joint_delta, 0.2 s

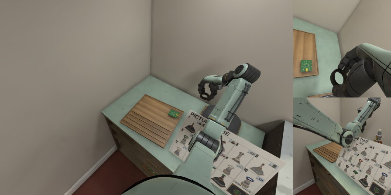R joints 14 47 84 32 -106 -41, 746 -45 271, 0 0 -100, 73 69 0, 45, tips 20 22 148, 31 86 150, 8 86 149, -13 52 67. Torso joints 599. Base. Camera 103 34 819, 62 30 -72, 43 -90 0

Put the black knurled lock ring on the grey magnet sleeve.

R537560423528484439485t501517497i499491498m500494499r500500500 B500500500
